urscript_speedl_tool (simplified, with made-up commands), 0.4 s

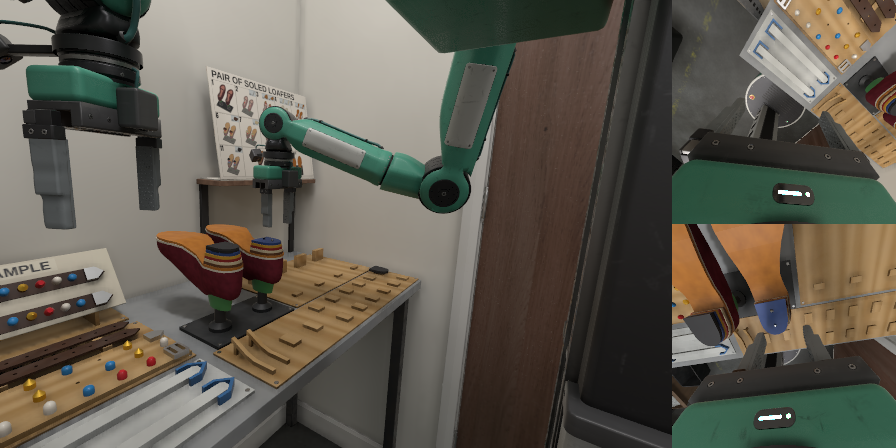R -127 130 741, 0 100 0, 55 0 84, 55. L -227 52 336, 0 100 0, 7 0 100, 110. Base. Camera 353, 1 18 98, 100 -5 0

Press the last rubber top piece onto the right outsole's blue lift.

right: speedl(in_tool([-0.034, 0.231, 0.023, -0.01, 0.01, 0.00]), a=5)
right: rq_move(127)
left: speedl(in_tool([0.000, 0.000, 0.000, 0.00, 0.00, 0.00]), a=5)
left: rq_move(0)
set_base([0.000, 0.000, 0.000])
